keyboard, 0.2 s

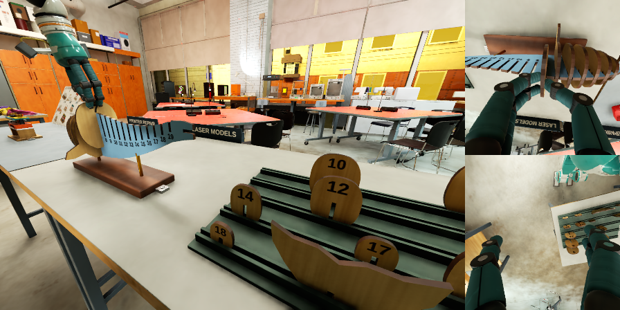R 368 -269 -171, 0 100 0, -75 0 66, 126, tips 0 -75 146, 12 74 147, -12 74 147. L -371 23 476, 16 98 8, -85 10 52, 0, tips 0 9 145, 12 -8 146, -12 -8 146. Base. Head 41 20. Camera 1064, 0 34 94, 100 0 0

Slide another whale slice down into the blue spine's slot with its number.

L> f4
